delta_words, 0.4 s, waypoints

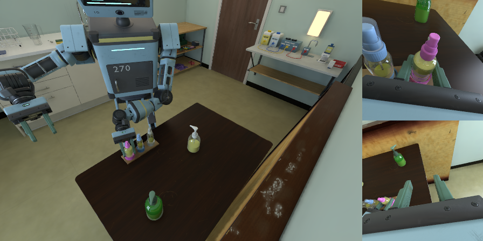R -451 428 407, 57 57 -59, -72 -1 -69, 47. L -231 682 535, 39 39 -83, -90 0 -43, 38. Base. Camera 1545, 3 65 76, 100 -4 0

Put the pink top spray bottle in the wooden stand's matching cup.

R right 0 tipaway 0 L down 1 tipaway 0 open 14 B500500500
